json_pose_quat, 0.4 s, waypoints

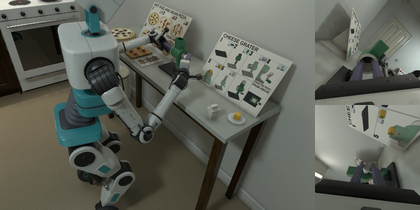R 582 54 135, 61 79 1, 0 1 -100, 30. L 563 150 135, 19 -98 0, -63 -13 77, 27. Base. Camera -81 -984 737, 34 72 -61, 92 -39 5
{"right": {"position": [0.582, 0.054, 0.135], "rotation": [0.672, -0.666, 0.229, -0.230], "gripper": 0.030}, "left": {"position": [0.563, 0.150, 0.135], "rotation": [0.637, 0.686, -0.176, 0.305], "gripper": 0.027}, "base": [0.000, 0.000, 0.000]}

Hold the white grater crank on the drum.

{"right": {"position": [0.580, 0.064, 0.136], "rotation": [0.673, -0.667, 0.227, -0.227], "gripper": 0.023}, "left": {"rotation": [0.637, 0.686, -0.175, 0.306], "gripper": 0.033}}
